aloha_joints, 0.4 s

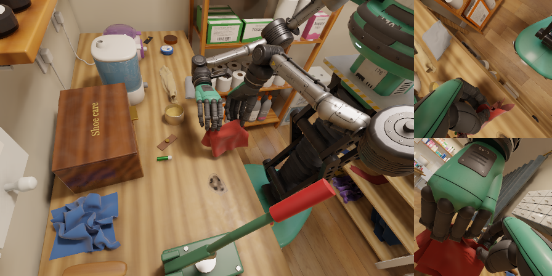R joints 24 20 -25 68 107 -73 -95, 458 -41 129, 5 65 -76, 0 76 65, 0, tips 17 46 121, 21 60 125, 4 60 125, -13 54 122, -28 56 109. L joints 61 12 -89 94 50 -85 -15, 369 -37 131, 24 57 -78, -1 81 59, 0, tips 17 -45 122, 22 -59 125, 4 -55 125, -12 -53 122, -28 -54 109. Torso joints 440. Base. Camera 647 362 614, -24 -58 -78, -96 27 10
[1.072, 0.213, -1.546, 1.649, 0.881, -1.475, -0.258, 0.00, 0.017, -0.045, 0.122, 0.022, -0.059, 0.125, 0.004, -0.055, 0.125, -0.012, -0.053, 0.122, -0.028, -0.054, 0.109, 0.414, 0.356, -0.435, 1.184, 1.863, -1.278, -1.663, 0.00, 0.017, 0.046, 0.121, 0.021, 0.060, 0.125, 0.004, 0.060, 0.125, -0.013, 0.054, 0.122, -0.028, 0.056, 0.109, 0.440, 0.000, 0.000, 0.000]

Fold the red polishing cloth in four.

[1.071, 0.213, -1.545, 1.650, 0.880, -1.473, -0.258, 0.00, 0.019, -0.064, 0.113, 0.020, -0.044, 0.119, 0.004, -0.049, 0.122, -0.012, -0.053, 0.122, -0.028, -0.055, 0.109, 0.415, 0.356, -0.436, 1.185, 1.861, -1.276, -1.661, 0.00, 0.018, 0.062, 0.113, 0.020, 0.046, 0.120, 0.005, 0.053, 0.122, -0.013, 0.054, 0.122, -0.028, 0.056, 0.109, 0.440, 0.000, 0.000, 0.000]
